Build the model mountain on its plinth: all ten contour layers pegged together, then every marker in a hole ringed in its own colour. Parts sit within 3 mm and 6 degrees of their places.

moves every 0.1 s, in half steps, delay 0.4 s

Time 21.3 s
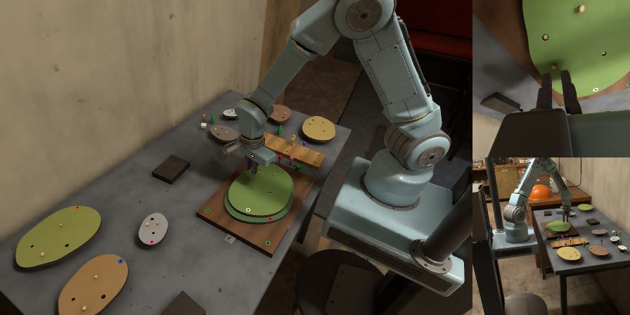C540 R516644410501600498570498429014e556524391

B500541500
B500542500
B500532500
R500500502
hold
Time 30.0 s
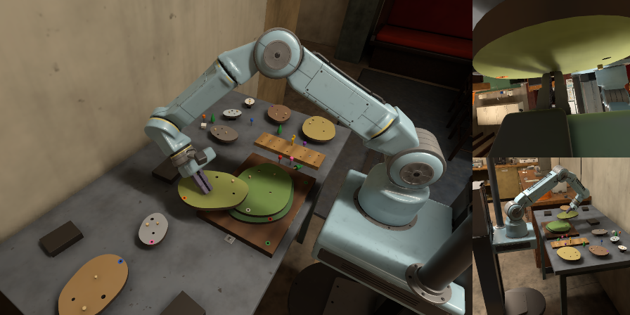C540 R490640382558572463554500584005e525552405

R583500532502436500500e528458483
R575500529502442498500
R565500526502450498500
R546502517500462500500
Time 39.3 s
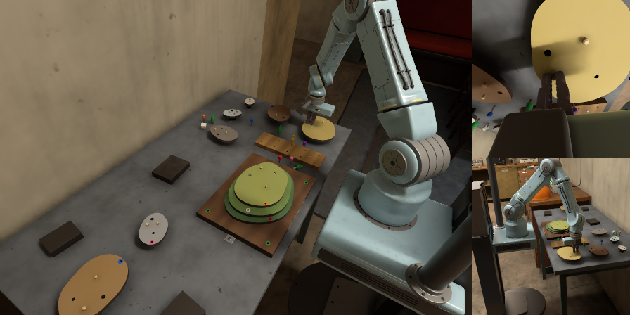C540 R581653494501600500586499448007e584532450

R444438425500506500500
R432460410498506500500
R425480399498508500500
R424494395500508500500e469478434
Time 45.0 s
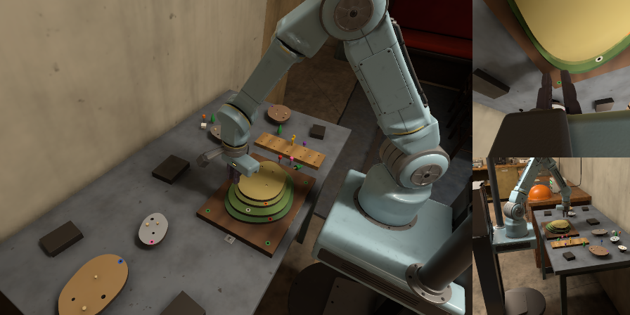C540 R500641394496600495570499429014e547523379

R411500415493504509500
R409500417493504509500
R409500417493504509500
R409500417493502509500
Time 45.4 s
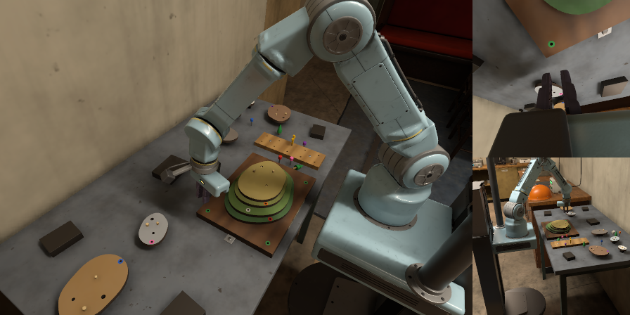C540 R480641376490599490568500427014e540529371

R409500417493502509500
R409500419493504507500
R410500421493504507500
R420506428495502509500
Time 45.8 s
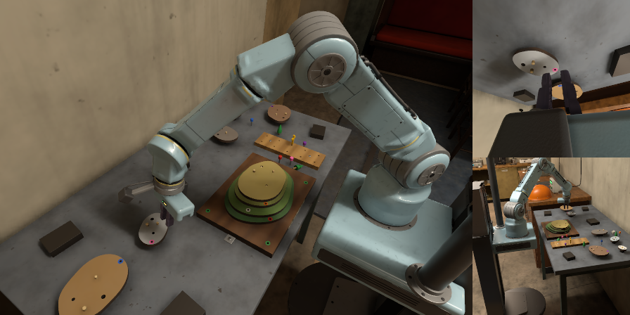C540 R461641357484598486566500425014e533539361

R430516440495502509500
R450528458
R469536476498502504500
R483530488
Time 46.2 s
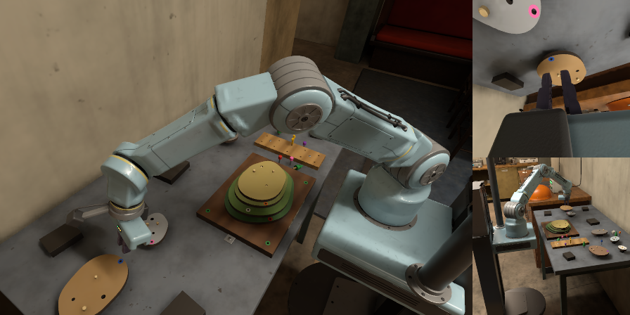C540 R441641339478596481564500423014e525554353

R492518497
R498506502
hold
hold
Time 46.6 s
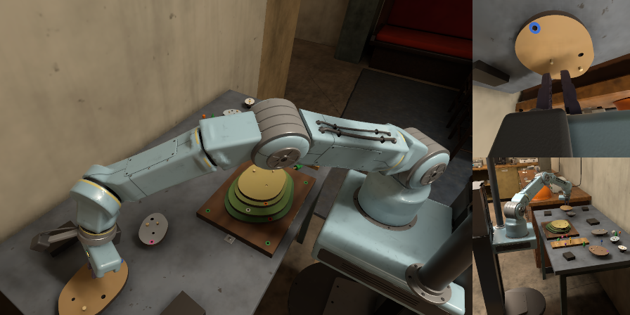C540 R430646328474594479563500422014e520569349

hold
hold
R500502500
R500504502
R500508502
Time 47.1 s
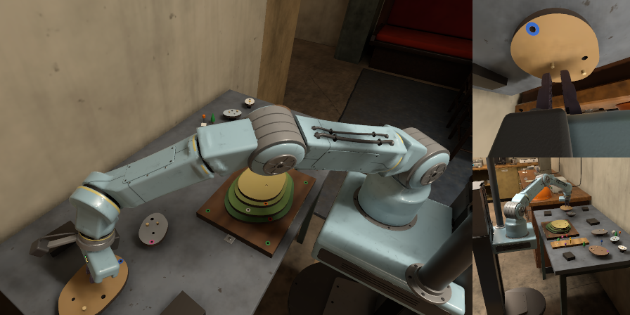C540 R429649328473594479563500422014e519572349

R500512502
R500516500
R502516500
R502510500
R500504500
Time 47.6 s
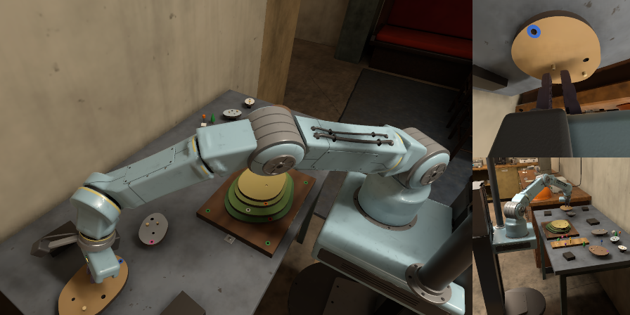C540 R429650328473594479563500422014e519572349

hold
R500500500
hold
hold
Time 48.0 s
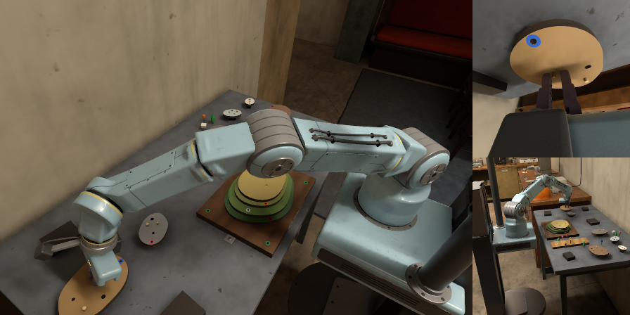C540 R429653328473594479563500422014e518573349

R500500500500500500486
hold
hold
hold
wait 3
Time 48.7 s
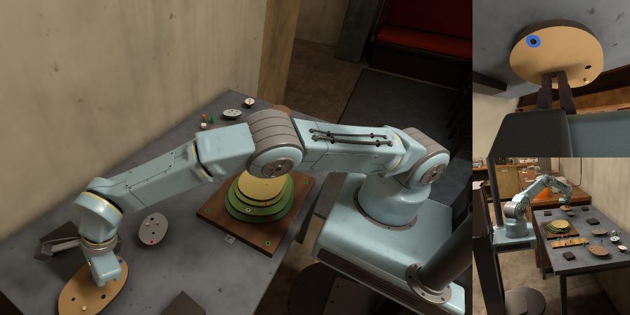C540 R429653328473594479563500422006e518573349

hold
R500492500
R500482500
R504460502500496500500
R511442507500490500500
R528436517500478500500
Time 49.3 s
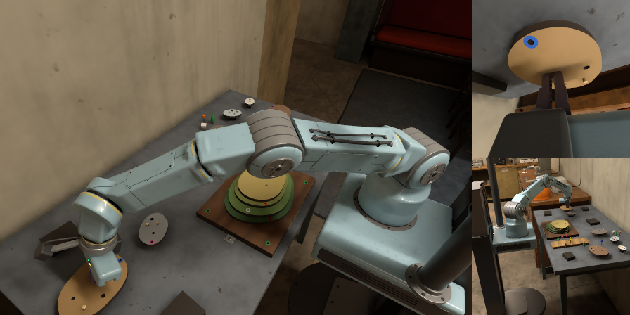C540 R429653328473594479563500422005e518573349

R545446527500462500500
R562468541500446500500
R575486551500434500500
R584496556500428498500
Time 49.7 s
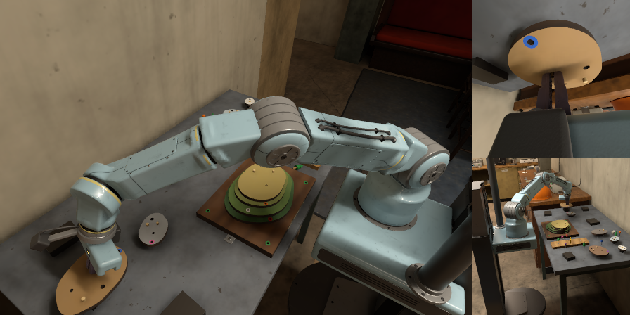C540 R431643329474594478567501426005e520568350

R586498558500426498500
R586500558500424498500e515462576
R588500560500422498500
R587500562500424498500
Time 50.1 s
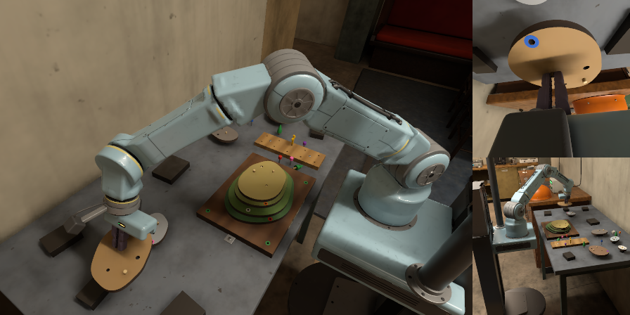C540 R445637339485594469592501461005e524552361

R587500562500424498500
R585500562500424498500
R585500564500424498500
R587502566500424498500
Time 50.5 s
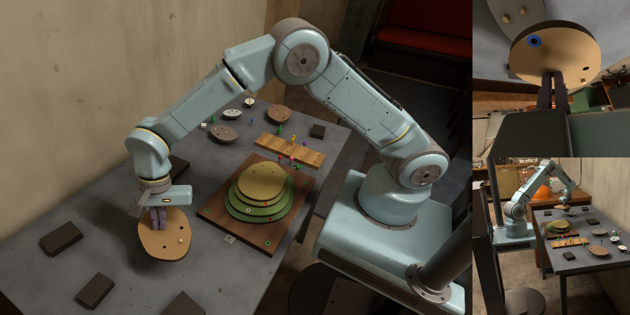C540 R464637352505594467599501517005e528543377

R587500566502424498500
R583500564502424500500
R585500566500424500500
R583500566500424498500
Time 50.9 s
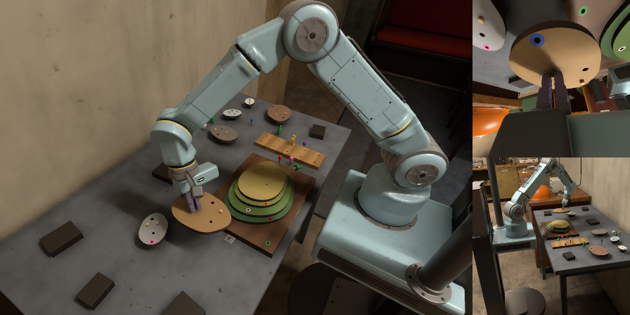C540 R483637366523594475574500568005e533536387

R583500566502424498500
R581500566502424498500
R579500565500426498500
R572502561500432500500
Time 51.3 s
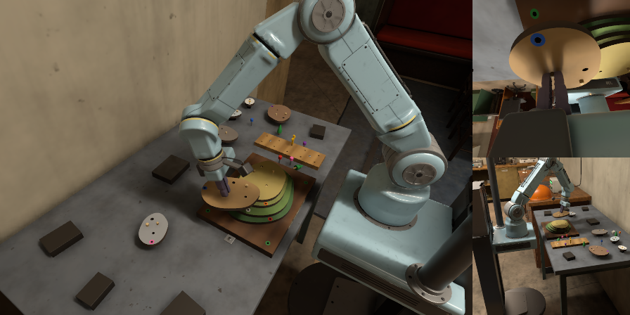C540 R502637380532594492525500597005e540530393

R561502551500442500500
R542502535502460500500
R526506521502476500500
R513510510500488500500
